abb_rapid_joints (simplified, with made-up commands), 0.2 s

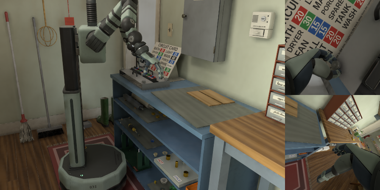R joints 140 5 -78 121 -49 3 -4, 342 -537 248, 0 0 -100, 77 -64 0, 81, tips 13 -10 103, 18 89 104, 3 90 105, -11 90 102. L joints 131 33 -28 106 -25 11 -38, 464 441 68, 0 -1 -100, -100 -5 0, 28, tips 13 -19 104, 20 -60 105, 5 -58 104, -9 -35 49. Torso joints 755. Base. Camera 75 -1700 566, 17 93 -33, 98 -18 1
T_ROB_R: MoveAbsJ [140.4,5.2,-77.8,120.7,-49.5,3.2,-3.6], v10, fine, tool0;
T_ROB_R: g_MoveTo 80.6;
T_ROB_R: Set_thumb [12.5,-10.4,103.3];
T_ROB_R: Set_index [17.7,89.0,104.3];
T_ROB_R: Set_middle [3.3,89.6,105.3];
T_ROB_R: Set_ring [-10.5,89.9,102.2];
T_ROB_L: MoveAbsJ [131.0,33.4,-28.3,105.6,-25.4,11.5,-37.6], v10, fine, tool0;
T_ROB_L: g_MoveTo 27.5;
T_ROB_L: Set_thumb [12.9,-18.9,104.0];
T_ROB_L: Set_index [20.3,-59.6,105.3];
T_ROB_L: Set_middle [5.1,-58.5,104.4];
T_ROB_L: Set_ring [-9.0,-35.1,48.9];
Set_torso [754.8];
Set_base [0.0,0.0,0.0];

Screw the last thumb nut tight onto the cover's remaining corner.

T_ROB_L: MoveAbsJ [130.9,27.2,-21.4,111.1,-4.6,22.1,-7.0], v150, fine, tool0;
T_ROB_L: g_MoveTo 28.1;
T_ROB_L: Set_thumb [12.8,-19.7,104.5];
T_ROB_L: Set_index [20.3,-59.7,105.3];
T_ROB_L: Set_middle [5.1,-59.5,105.4];
T_ROB_L: Set_ring [-8.4,-33.6,53.9];
Set_base [0.0,-0.1,0.0];
